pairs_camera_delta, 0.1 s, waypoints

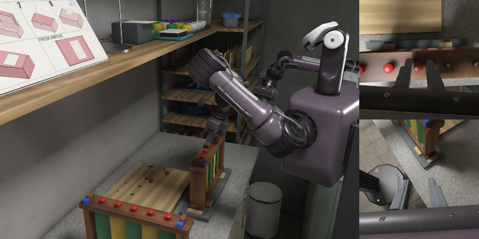R 359 -43 1552, -47 88 -8, -65 -28 71, 30. L 122 90 1353, -26 84 48, 47 -33 82, 24. Base. Camera 828, 0 -93 -37

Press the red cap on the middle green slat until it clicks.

R: position x=+0 y=+0 z=+0 rotation rx=+0.0 ry=-0.1 rz=+0.1 | L: position x=+0 y=-7 z=-3 rotation rx=-1.4 ry=+1.1 rz=-2.7 | base forward=+0 left=+0 turn_left=+0.0
